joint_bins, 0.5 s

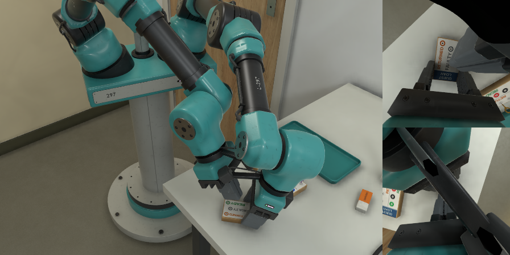R joints -18 57 85 -25 19 -2, 772 3 54, 37 30 -88, 63 -78 0, 1. L joints -13 77 34 -1 79 -106, 807 37 19, -18 -28 -94, -85 52 1, 49. Camera 1222 -241 640, -74 26 -62, 34 94 -2

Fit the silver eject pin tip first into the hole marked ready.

128 129 128 127 127 129 4 128 128 128 128 128 128 109
